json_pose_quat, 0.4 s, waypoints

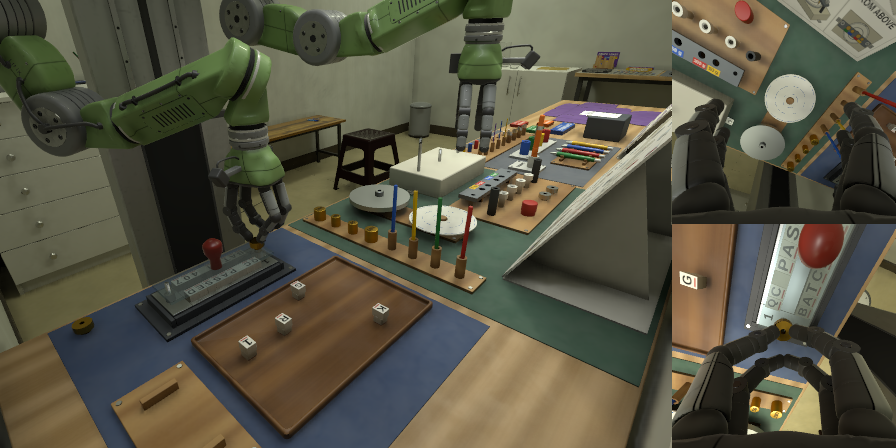R 310 -1 867, 0 -1 -100, -90 -44 0, 9, tips 18 -12 144, 18 13 145, -18 4 142, -18 -5 142. L 465 364 996, 0 0 -100, 57 -82 0, 126, tips 18 74 147, 18 -74 147, -18 -74 147, -18 74 147. Base. Camera 842 -270 1172, -69 57 -45, 65 76 -3
{"right": {"position": [0.310, -0.001, 0.867], "rotation": [0.001, 0.848, -0.529, 0.004], "gripper": 0.009, "thumb": [0.018, -0.012, 0.144], "index": [0.018, 0.013, 0.145], "middle": [-0.018, 0.004, 0.142], "ring": [-0.018, -0.005, 0.142]}, "left": {"position": [0.465, 0.364, 0.996], "rotation": [0.001, -0.954, -0.301, 0.000], "gripper": 0.126, "thumb": [0.018, 0.074, 0.147], "index": [0.018, -0.074, 0.147], "middle": [-0.018, -0.074, 0.147], "ring": [-0.018, 0.074, 0.147]}, "base": [0.000, 0.000, 0.000]}

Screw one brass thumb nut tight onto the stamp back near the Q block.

{"right": {"position": [0.324, 0.001, 0.865], "rotation": [0.001, 0.562, -0.827, 0.002], "gripper": 0.000, "thumb": [0.019, 0.012, 0.132], "index": [0.018, -0.024, 0.122], "middle": [-0.018, -0.024, 0.123], "ring": [-0.018, 0.023, 0.124]}, "left": {"position": [0.466, 0.364, 0.996], "rotation": [0.000, -0.954, -0.301, 0.000]}}
